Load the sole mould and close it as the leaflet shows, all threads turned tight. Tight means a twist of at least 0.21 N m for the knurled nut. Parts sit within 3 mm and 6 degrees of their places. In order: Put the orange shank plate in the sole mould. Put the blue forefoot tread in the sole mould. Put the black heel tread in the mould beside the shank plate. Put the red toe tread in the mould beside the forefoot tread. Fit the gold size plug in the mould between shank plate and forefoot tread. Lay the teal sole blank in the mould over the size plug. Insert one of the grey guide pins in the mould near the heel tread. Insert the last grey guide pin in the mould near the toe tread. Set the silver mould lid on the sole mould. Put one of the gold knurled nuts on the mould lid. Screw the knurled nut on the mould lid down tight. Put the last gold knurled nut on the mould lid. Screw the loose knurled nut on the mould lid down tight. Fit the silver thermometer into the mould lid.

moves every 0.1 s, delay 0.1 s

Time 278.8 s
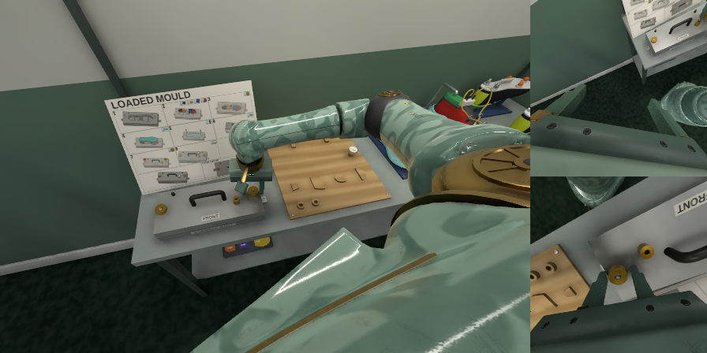C552 R491636340500600500403500476041e562565339 L388550247485583554589535470110e394517146 E463552

R500499500501444500500
R500499500501444500500
R500500500500444500500
R500500499500444499500
R501500499500444499500
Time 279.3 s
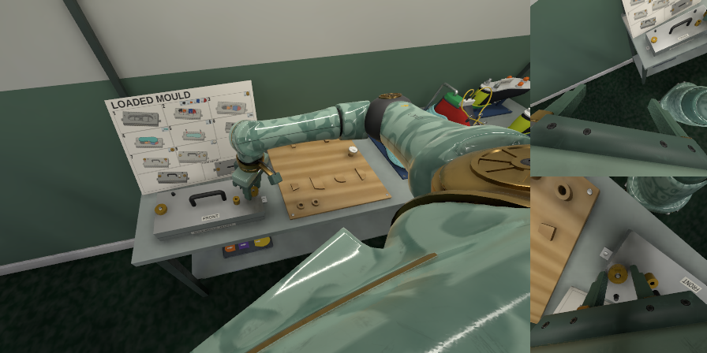C552 R490635340499600500460500409041e562566338 L388550247485583554589535470110e394517146 E463552

R500500500500444500500
R500500500500445500500
R500499500501444500500
R500499500501444500500
R501500500500444500500
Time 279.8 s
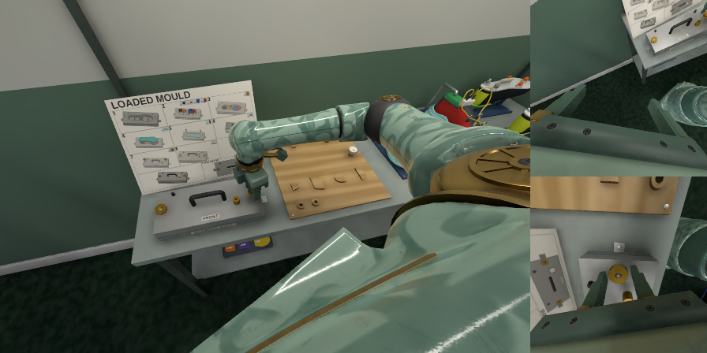C552 R490635340500600501565501424041e562567338 L388550247485583554589535470110e394517146 E463552

R501500500500444500500
R500500500500445500500
R500499500501445500500
R500499500501444500500
R500500500500444500500
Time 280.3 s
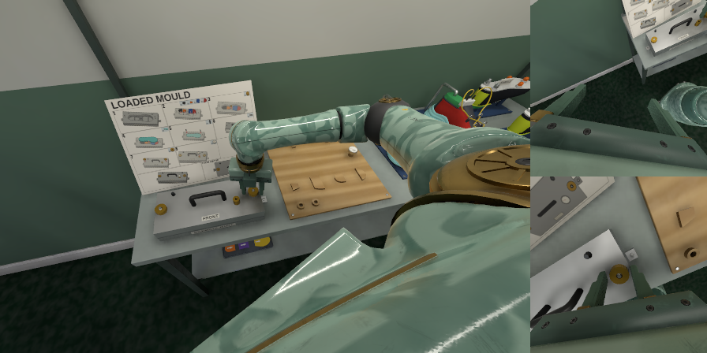C552 R491635340500600501599500516041e562568338 L388550247485583554589535470110e394517146 E463552

R500500500500444500500
R500500500500445500500
R501500499501445500500
R501500499501444500500
R500499500500444500500
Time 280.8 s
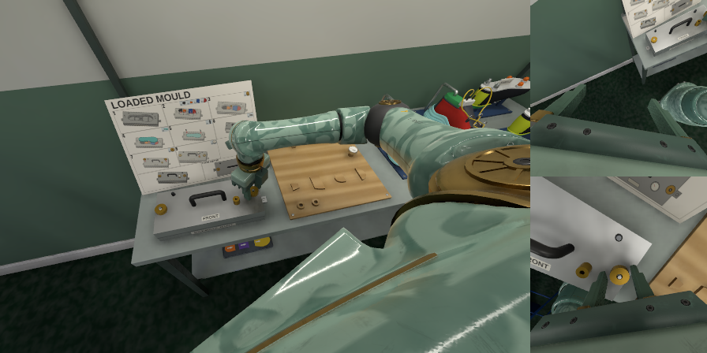C552 R491636339500600501547500588041e562569337 L388550247485583554589535470110e394517146 E463552

R500499500500444500500
R500500500500448500500
R501500500500467500500
hold
hold
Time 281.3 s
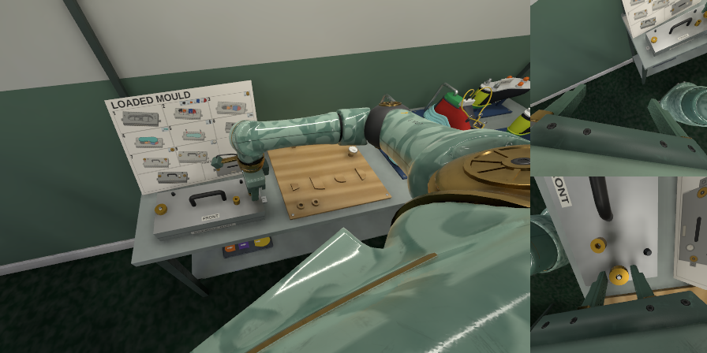C552 R491636340499600500469500595041e563569337 L388550247485583554589535470110e394517146 E463552

hold
R500500500500523500460
R500500500500545500500
R500499500500555500500
R500499499500556500500
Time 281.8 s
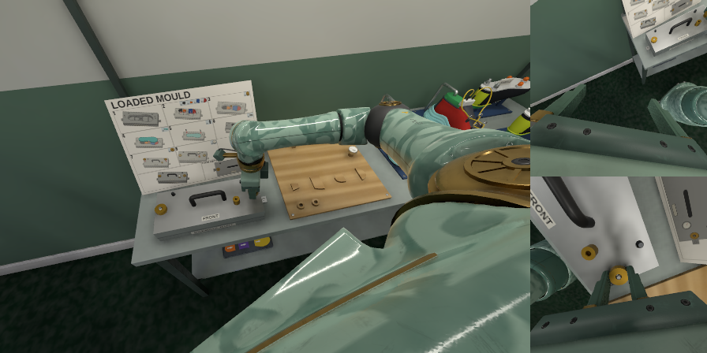C552 R491636340499600500510500599029e563569337 L388550247485583554589535470110e394517146 E463552

R500499499500556500500
R500499499500556500500
R500499499500556500500
R500499499500556500500
R499499499500556501500
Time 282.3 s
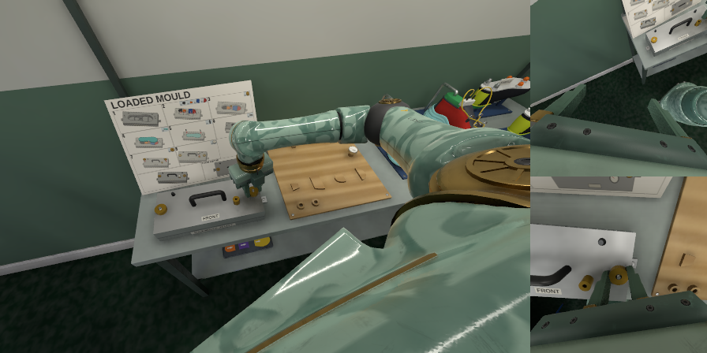C552 R491636340500600501590500543029e562568337 L388550247485583554589535470110e394517146 E463552

R499499498500556501500
R499499498500556501500
R499499498499555501500
R499499498499556501500
R499499499500554501500
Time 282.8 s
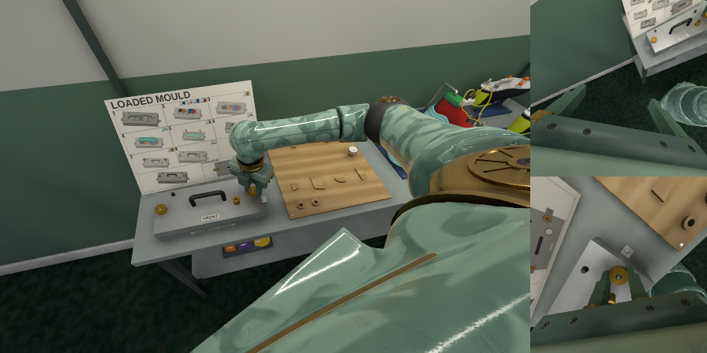C552 R491636340500600501578500437029e562567338 L388550247485583554589536470110e394517146 E463552

R499499499500541501500
R498499499500526501500
R498499499500520501500
R498499499500519501500
R498499499500518501500
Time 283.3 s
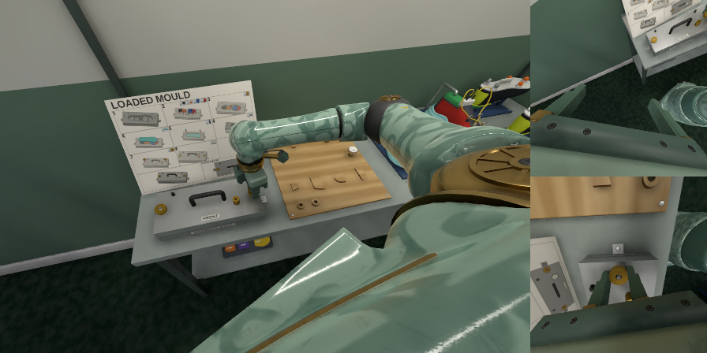C552 R491636340501600501537500407029e562567338 L388550247485583554589536470110e393517146 E463552

R498499499500521501500
R498499499500533501500
R498499499500547501500
R498499499500554501500
R498499499500556501500
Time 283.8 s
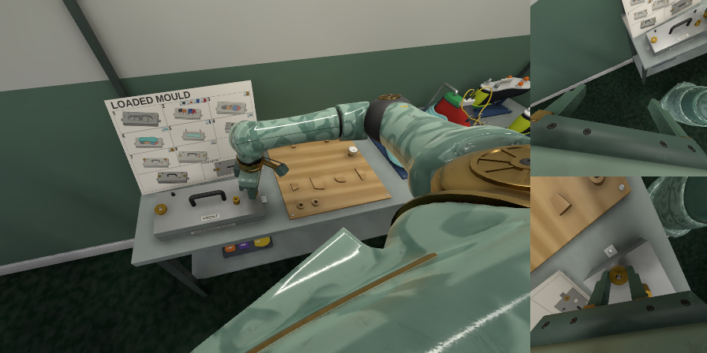C552 R491636340501600500467500406029e562566338 L388550247485583554589536470110e393517146 E463552

R498499500501556501500
R498499500501556501500
R498499500500556501500
R498499500500556501500
R499499500500556501500
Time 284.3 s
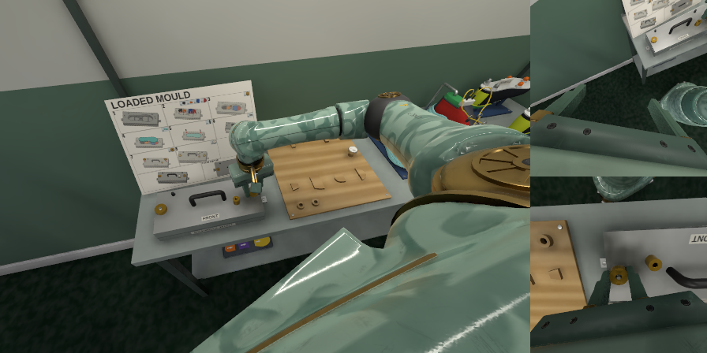C552 R491636340500600500402501478029e561565339 L388550247485583554589536470110e394517146 E463552

R499499500500556501500
R499499500500556501500
R499499500501553501500
R499499500501534501500
hold
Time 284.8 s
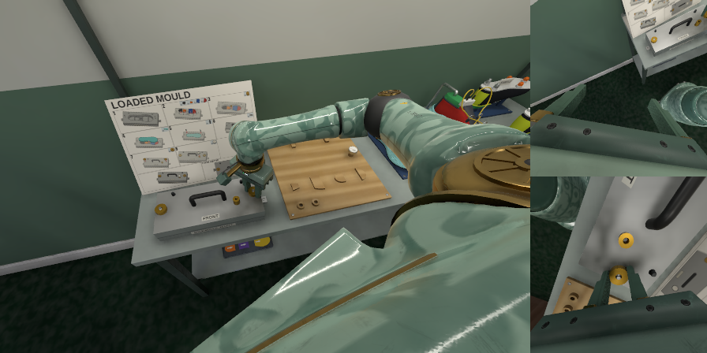C552 R491636340500600500421500561029e561565339 L388550247485583554589536470110e394517146 E463552

hold
hold
R499499500500477501512
R499499500500454500500
R500499500501444500500
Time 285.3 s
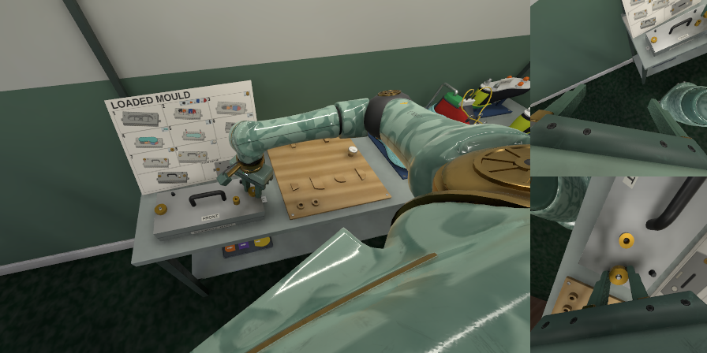C552 R490636340500600500411500546041e561565339 L388550247485583554589536470110e394517146 E463552

R501500500501443500500
R501500500500443500500
R500500500500442500500
R500500500500443500500
R500500500500443500500
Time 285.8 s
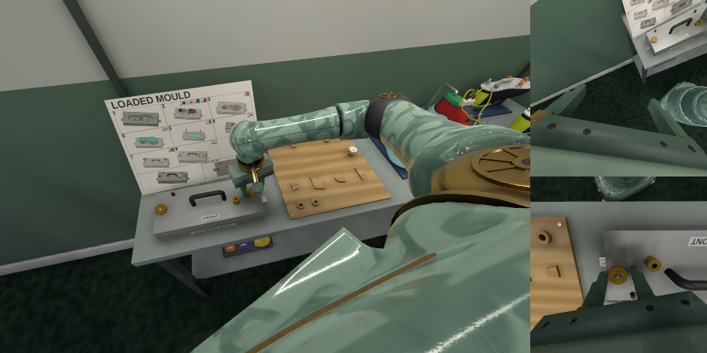C552 R490636340499600501422500437041e562566338 L388550247485583554589535470110e394517146 E463552

R500500500500443500500
R501500499501443499500
R501500499501443499500
R500499500500443500500
R500499500500443500500
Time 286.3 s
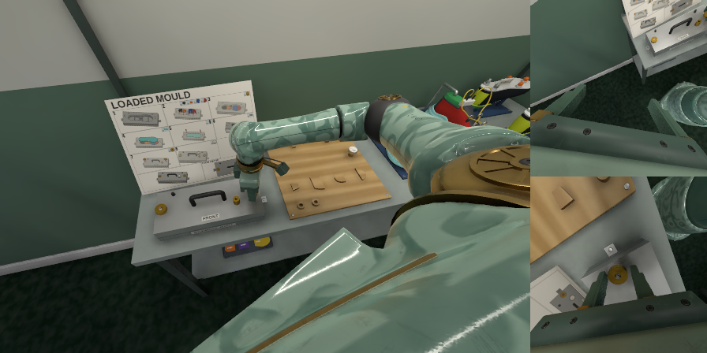C552 R491636340500600500515500401041e562567338 L388550247485583554589535470110e394517146 E463552

R500500500500443500500
R500500500500443500500
R500500500501443500500
R501500500501443500500
R501500500500443500500
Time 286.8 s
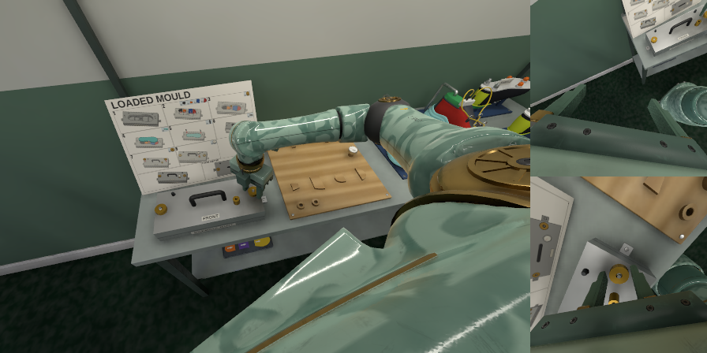C552 R491636340500600501588501453041e562567338 L388550247485583554589535470110e394517146 E463552

R500499500500443500500
R500499500501443500500
R500499499501443500500
R500500500500443500500
R500500500500443499500
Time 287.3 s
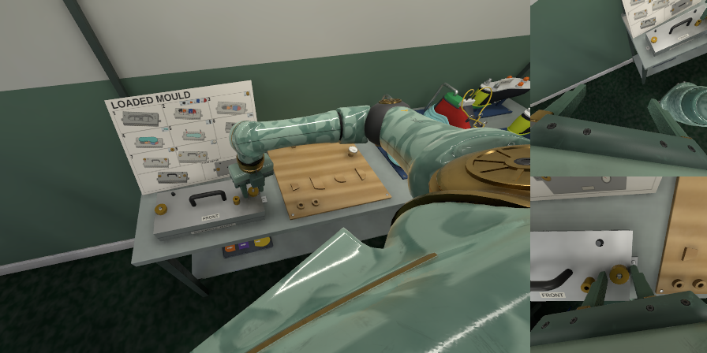C552 R490636340499600500579500561041e562568337 L388550247485583554589535470110e394517146 E463552

R500500500500446500500
R500500499500466500500
R501500500500487500500
hold
hold
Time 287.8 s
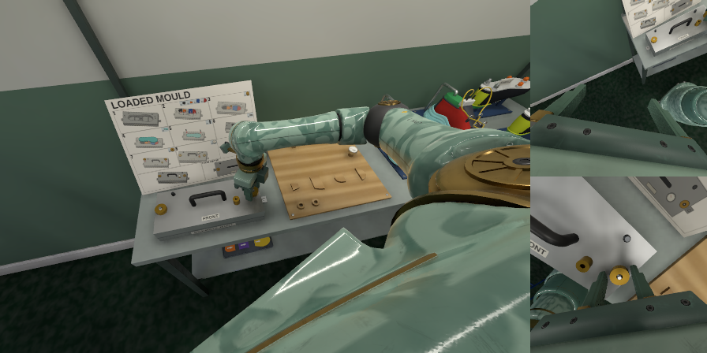C552 R491636340500600500538500592041e562569337 L388550247485583554589535470110e394517146 E463552

R500499500500523500460
R500499500500545500500
R500499499500554501500
R500499499500554501500
R500499498500555500500
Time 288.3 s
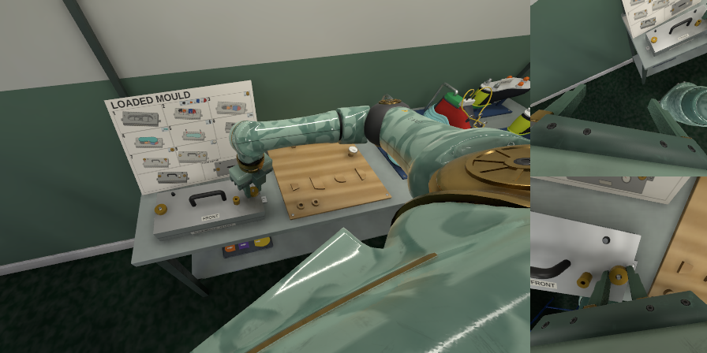C552 R491636340500600501589500545029e562568337 L388550247485583554589535470110e394517146 E463552

R500499498500555500500
R499499498500555500500
R499499498500555501500
R499499498500554501500
R499499498499554501500
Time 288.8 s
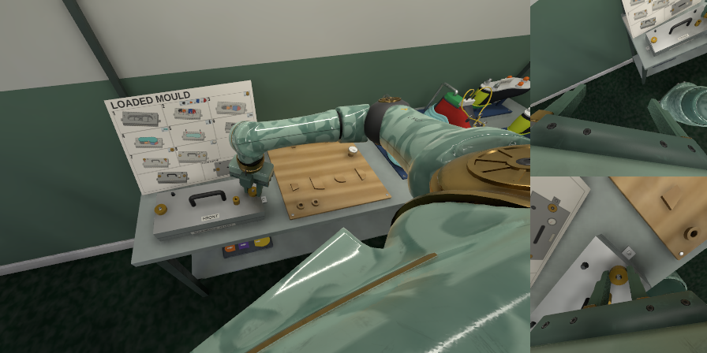C552 R491636340500600501591500458029e562568338 L388550247485583554589536470110e393517146 E463552

R499499498499555501500
R498499499500553501500
R498499499500543501500
R498499499500532501500
R498499499500527501500
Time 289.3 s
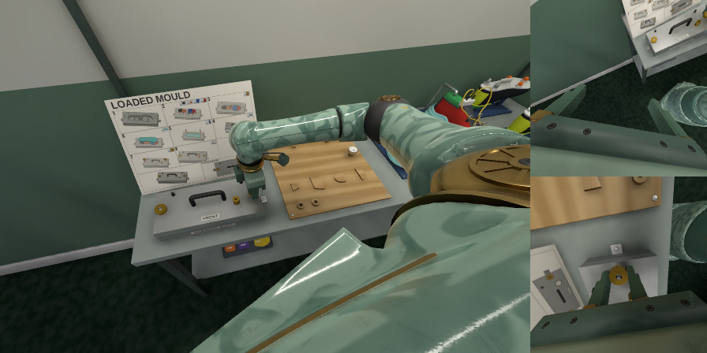C552 R491636340501600501520501402029e562567338 L388550247485583554589536470110e393517146 E463552

R498499499500526501500
R498499499500525501500
R498499499500525501500
R498499499500525501500
R498499499500525501500
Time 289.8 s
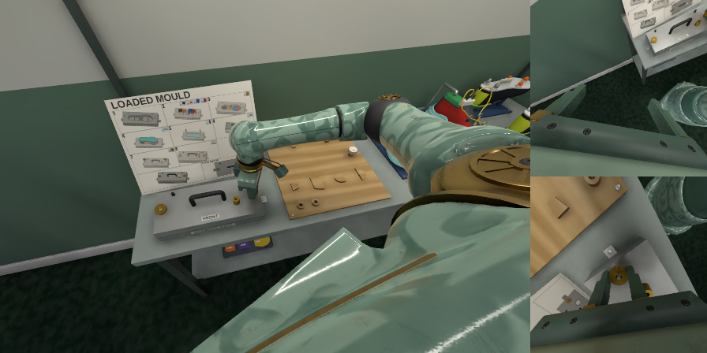C552 R491636340501600500478501403029e562566338 L388550247485583554589536470110e393517146 E463552

R498499500500525501500
R498499500501525501500
R498499500501525501500
R498499500500525501500
R498499500500525501500
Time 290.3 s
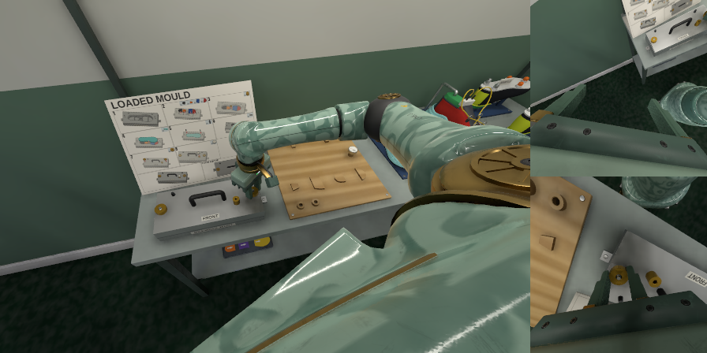C552 R491636340501600500433501426029e562566338 L388550247485583554589536470110e393517146 E463552

R498499500500525501500
R498499500501526501500
R498499500501525501500
R498499500500525501500
R498499500500525501500
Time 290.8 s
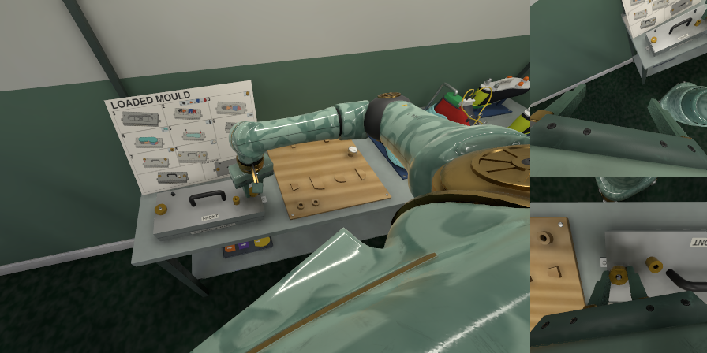C552 R491636340500600500407501463029e561566339 L388550247485583554589536470110e393517146 E463552

R499499500500526501500
R500500500500494500500
hold
hold
hold
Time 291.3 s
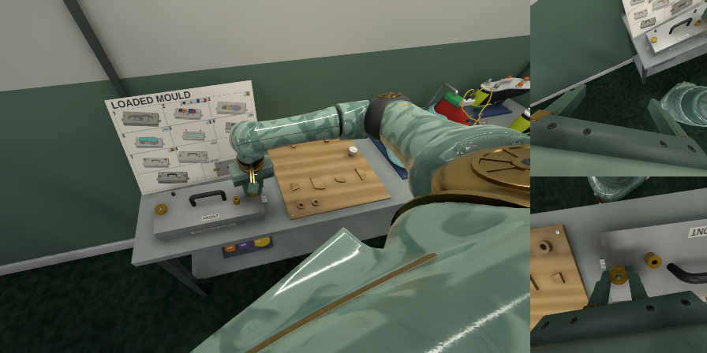C552 R491636340500600500406500466029e562566339 L388550247485583554589535470110e394517146 E463552

hold
R500500499500506500500
R500500499500511500500
R500500499500510500500
hold
hold
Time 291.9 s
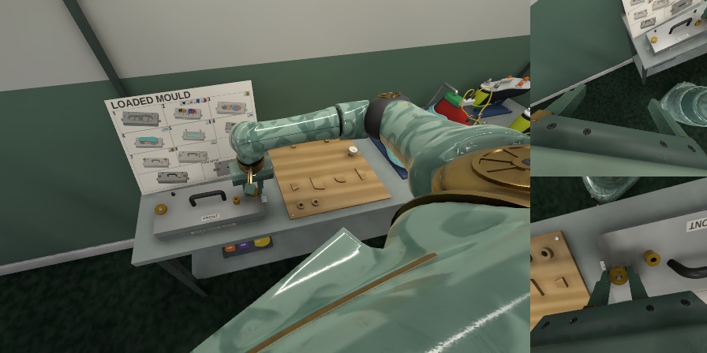C552 R491636340500600501403501476030e562566339 L388550247485583554589535470110e394517146 E463552

R500500500500502500516
hold
R500499500500501500500
R500499500
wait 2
R503486500499497500500
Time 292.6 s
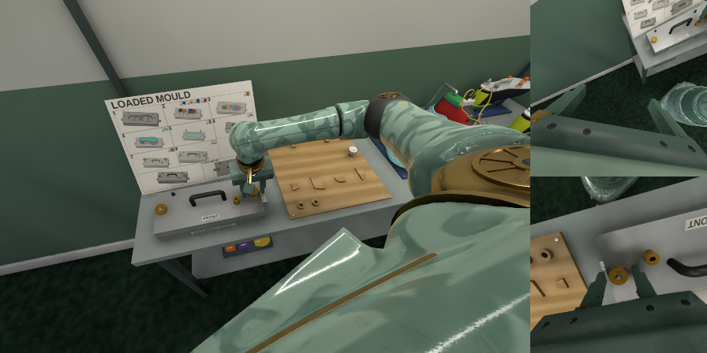C552 R491636340500600501403500477046e562566339 L388550247485583554589535470110e394517146 E463552

R509474501497491499503
R525477505494481498500
R542488509491472496500
R549495510491468495500
R548498510491466493500
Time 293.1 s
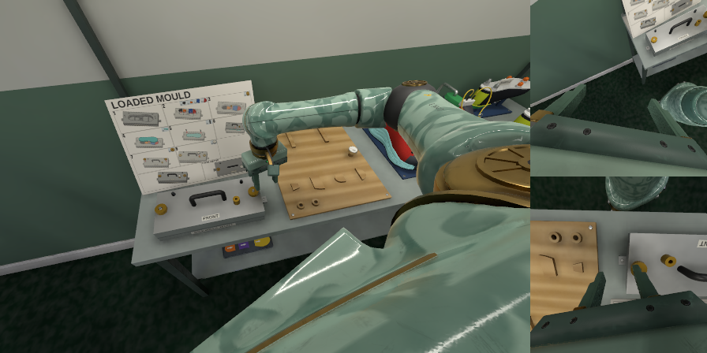C552 R503628342506600492415501448049e570560339 L388550247485583555589535470110e394517146 E463552

R545499510492466492500
R542499510493466491500
R541499511494466490500
R540499511495467489500
R539499511496467489500
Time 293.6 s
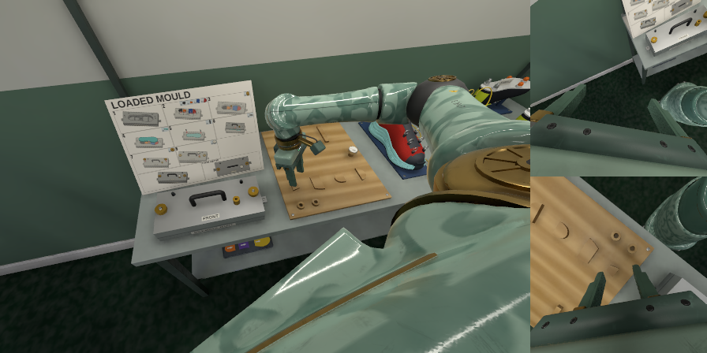C552 R528627348530595490467500406049e580556336 L388550247485583555589535470110e394517146 E463552

R538499511498467489500
R537499512500466489500
R537499513501466489500
R536499513502467489500
R536498514503467489500
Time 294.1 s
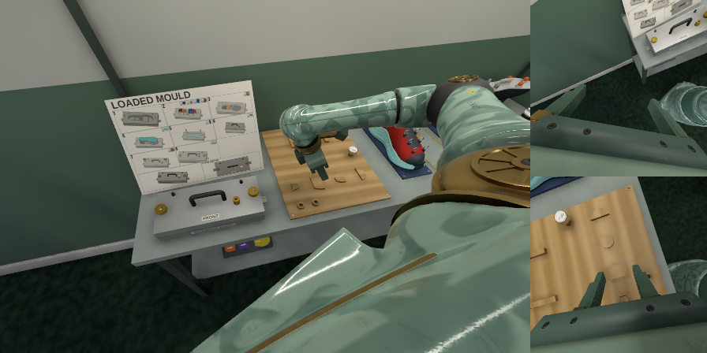C552 R548627355547587514528500404049e588554332 L388550247485583554589535470110e394517146 E463552

R535498515505467489500
R535498515506467490500
R534498517507467491500
R534498519508466492500
R534499521509466494500
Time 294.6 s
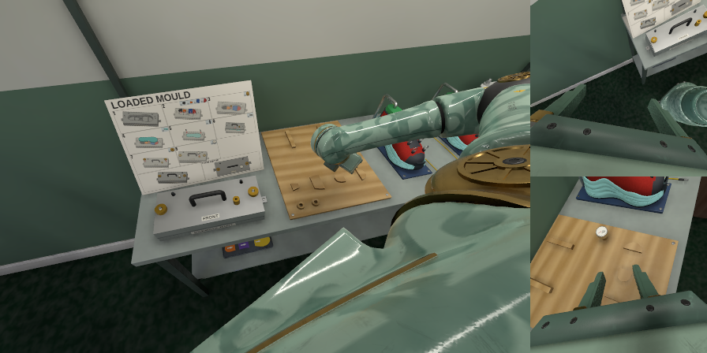C552 R566626364542575551577500437049e603547322 L388550247485583555589535470110e394517146 E463552

R533499524510466495500
R530499530510467496500
R526500535510467497500
R518502538510470498500
R511505537508475499500
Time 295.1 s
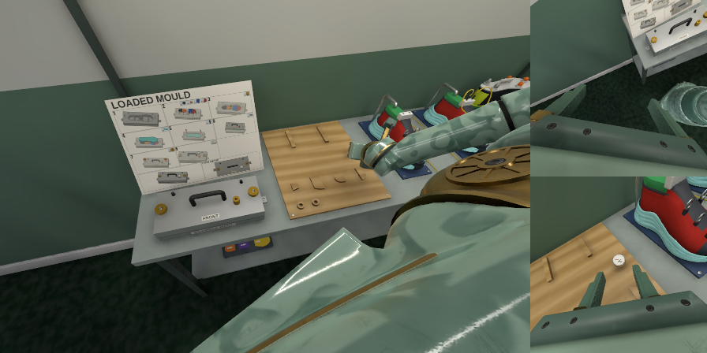C552 R580626380508561579600500491049e612535312 L388550247485583555589535470110e394517146 E463552

R506509527504484500500
R503512515502493501500
R501508506
hold
R500500501500500500500
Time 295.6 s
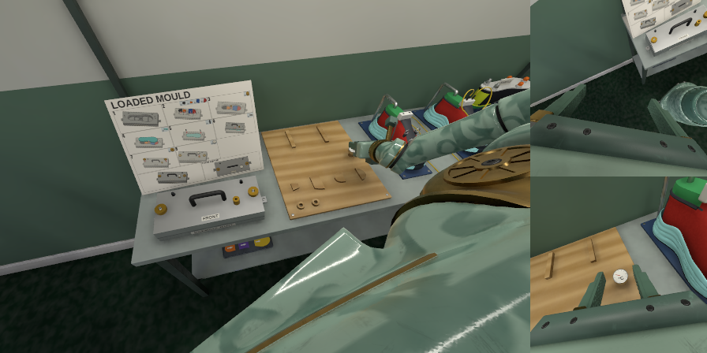C552 R582630388495558582600500506049e611538314 L388550247485583555589535470110e394517146 E463552

hold
hold
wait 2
R501504505
R500510510
R498516511
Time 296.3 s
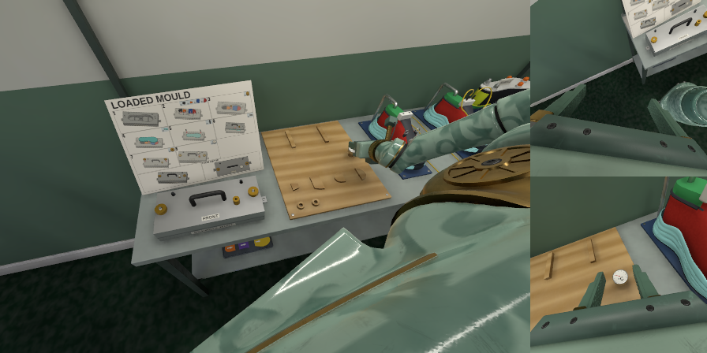C552 R582631389495558582600500506049e611539314 L388550247485583555589536470110e394517146 E463552

R497519509
R498517505
R499512501
R500505500
hold
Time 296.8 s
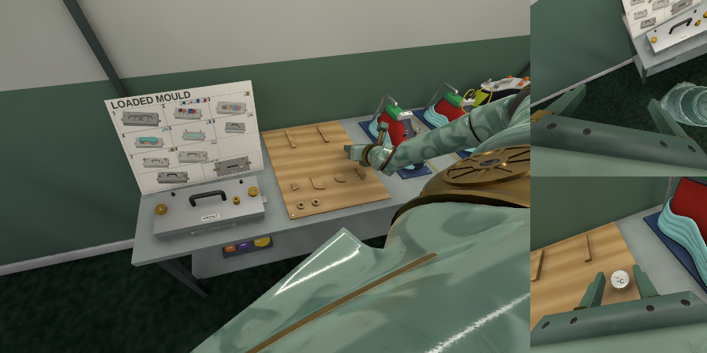C552 R581640393495558581600500506049e607546318 L388550247485583554589535470110e394517146 E463552

hold
hold
R500500500501500500460
R500500499501500500460
R500500499500500500460
R501499500500500500490
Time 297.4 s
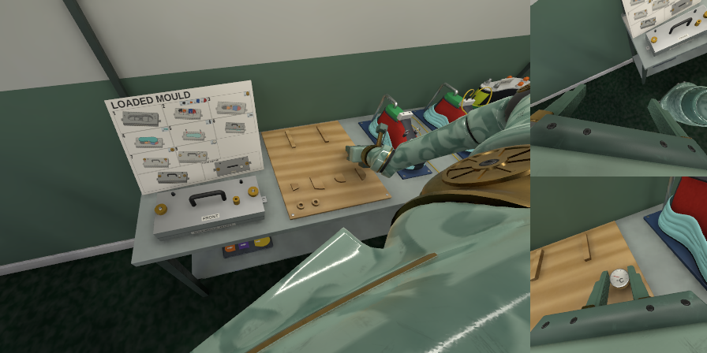C552 R581640392495557582600500506032e607546318 L388550247485583554589535470110e394517146 E463552

R500499500500500500490
R500499500500500500490
hold
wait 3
R501485500
R502469498
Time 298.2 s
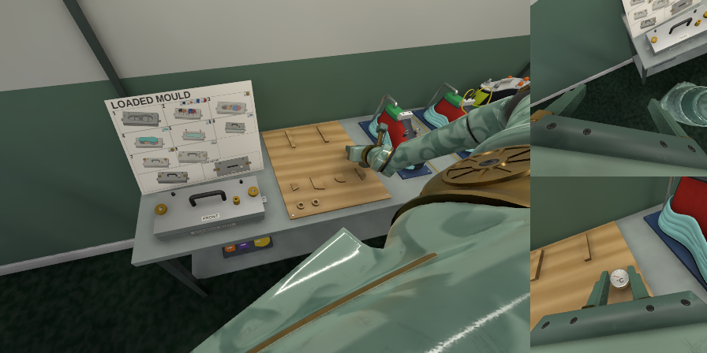C552 R581640393495557582600500506032e607546318 L388550247485583554589536470110e394517146 E463552

R500456488
R495454475
R487467460e514473478
R479485450
R466496452
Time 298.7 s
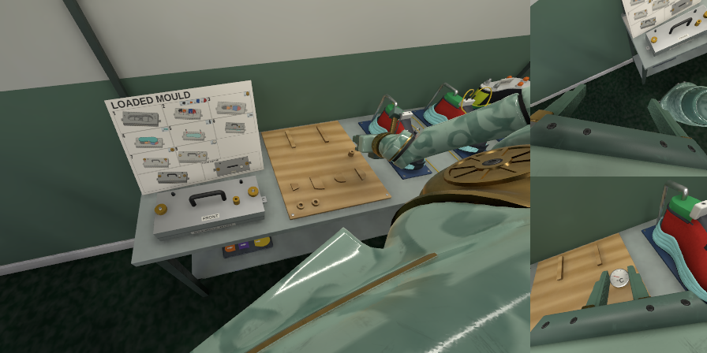C552 R578620380496557582600500506032e615530308 L388551247485583554589536470110e394517146 E463552

R455500458
R446502466
R442502472
R440501476
R439500477
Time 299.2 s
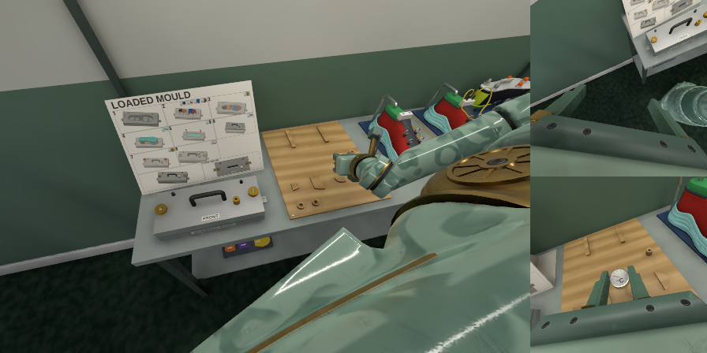C552 R552620361495557582600500506032e608543317 L388550247485583554589536470110e394517146 E463552

R440500479
R440500479
R441500479e450547522
R441500479e445547516
R441499480e443547508
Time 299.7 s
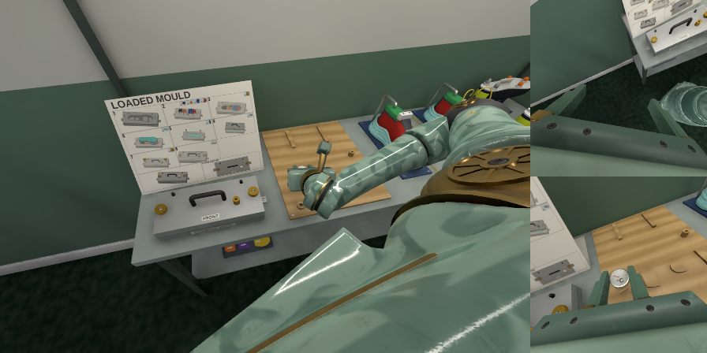C552 R521620349495557582600500506032e585568329 L388550247485583554589536470110e394517146 E463552

R440499479e442547499
R440499479
R442500479
R449500481
R457500484
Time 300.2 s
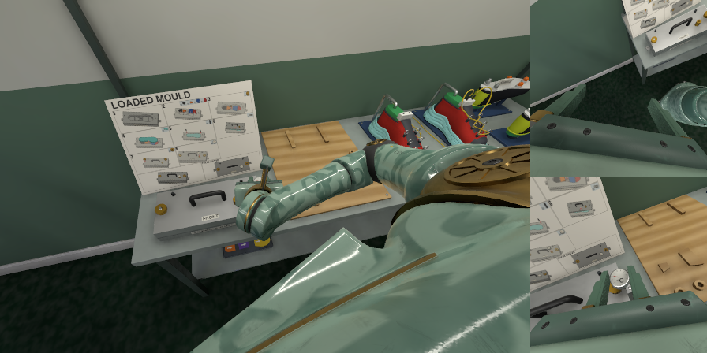C552 R492620340496557582600499505032e560587326 L388550247485583554589536470110e394517146 E463552

R470503489
R483506493
R493504497
R498501500
hold
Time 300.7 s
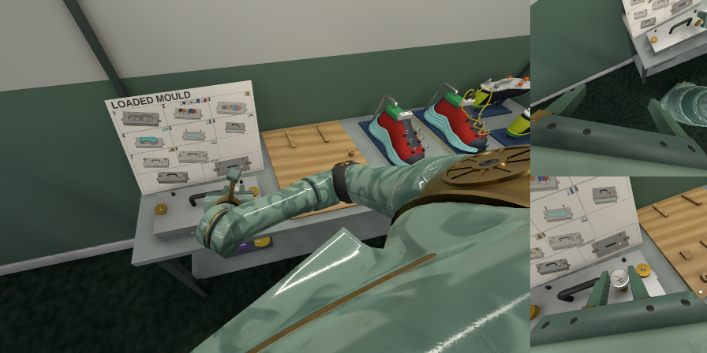C552 R478622334495557582600500506032e546595320 L388550247485583554589536470110e394517146 E463552

hold
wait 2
R501501499
R502503498e500498502
R502504498
R501504499
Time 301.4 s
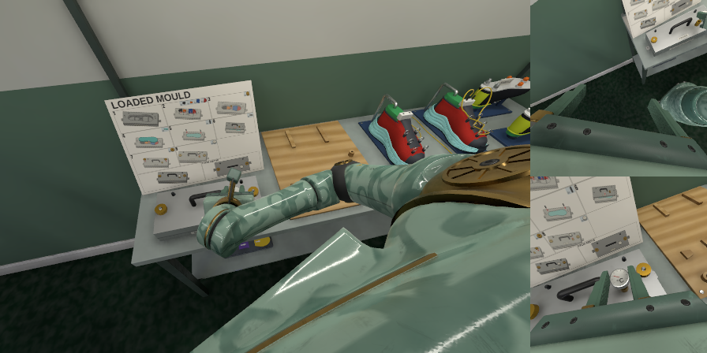C552 R479623334495557582600500506032e546594321 L388550247485583555589535470110e394517146 E463552

R500505499
R500505500
R500505500
R501505500
R501505500
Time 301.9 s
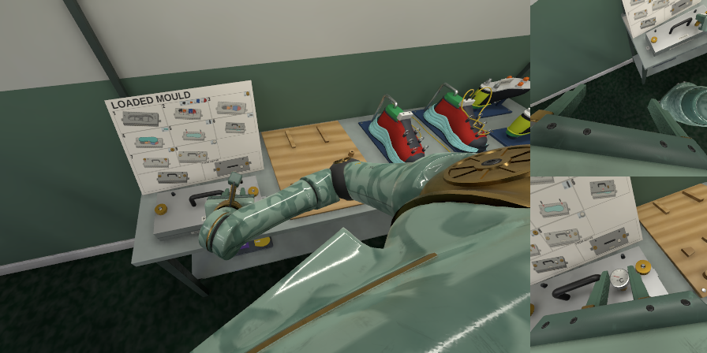C552 R479625334495557582600500506032e546593321 L388550247485583554589535470110e394517146 E463552

R500505500
R500505500
R500505500
R501505500
R501505500
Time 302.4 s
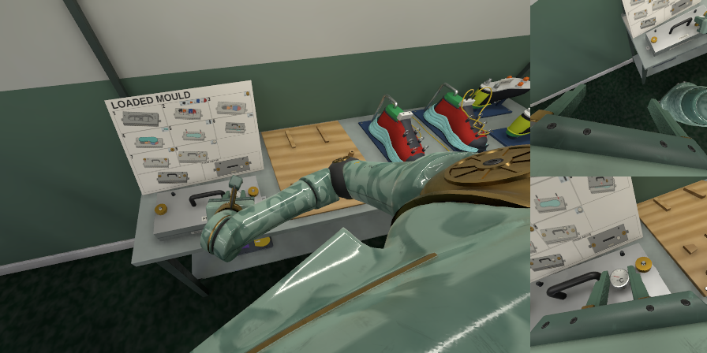C552 R478629334495557582600500506032e546593322 L388550247485583554589535470110e394517146 E463552

R501504500
hold
R500500500
hold
hold
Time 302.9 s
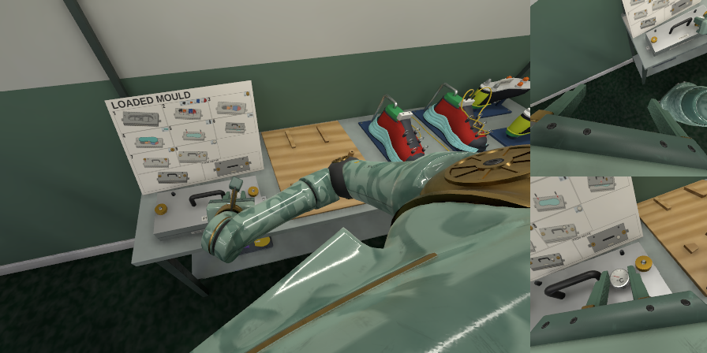C552 R478629334495557582600500506032e546593322 L388551247485583554589535470110e394517146 E463552

hold
hold
hold
R501500500500500500510
R501500500500500500508
hold
